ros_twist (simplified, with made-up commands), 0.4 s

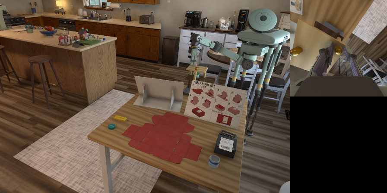R 731 -325 293, 0 0 -100, -62 -79 0, 34. Base. Camera 2332 757 927, -59 -65 -48, -75 67 2

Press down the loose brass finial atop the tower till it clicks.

twist: {linear: {x: 0.000, y: 0.000, z: 0.026}, angular: {x: 0.00, y: 0.00, z: 0.00}}
gripper: {position: 0.034}
cmd_vel: {linear: {x: 0.000, y: 0.000}, angular: {z: 0.000}}
